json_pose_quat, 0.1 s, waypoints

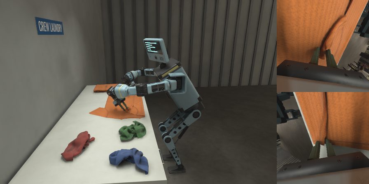R 417 -277 831, -56 -1 -83, 83 1 -56, 20. L 528 234 832, -57 0 -82, -82 0 57, 22. Base. Camera 477 1854 1489, -4 -95 -29, -100 5 -2
{"right": {"position": [0.417, -0.277, 0.831], "rotation": [0.207, -0.671, -0.680, 0.208], "gripper": 0.020}, "left": {"position": [0.528, 0.234, 0.832], "rotation": [0.208, 0.675, -0.676, -0.211], "gripper": 0.022}, "base": [0.000, 0.000, 0.000]}

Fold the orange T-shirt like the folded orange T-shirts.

{"right": {"position": [0.416, -0.277, 0.831], "rotation": [0.194, -0.675, -0.684, 0.195], "gripper": 0.022}, "left": {"position": [0.527, 0.235, 0.833], "rotation": [0.196, 0.679, -0.681, -0.194]}}
